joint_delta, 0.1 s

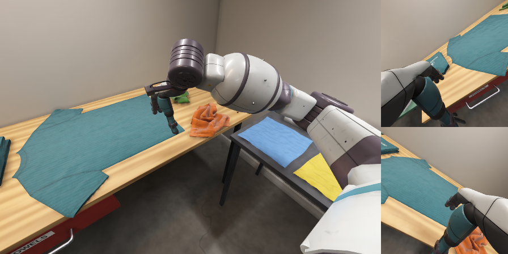R joints 87 59 -47 130 -126 93 -123, 647 -230 1024, 0 0 -100, 100 0 0, 119, tips 21 -14 152, 30 130 154, 6 130 155. L joints 28 73 16 135 64 -84 39, 554 403 1023, 0 0 -100, -100 0 0, 119, tips 21 13 152, 30 -130 154, 6 -130 154. Torso joints 410. Base. Head -34 40. Camera 216 -48 1371, 63 -43 -64, -56 -83 0

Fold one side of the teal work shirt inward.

R501498499500499502500500 L498498503499500500497500 B508472500
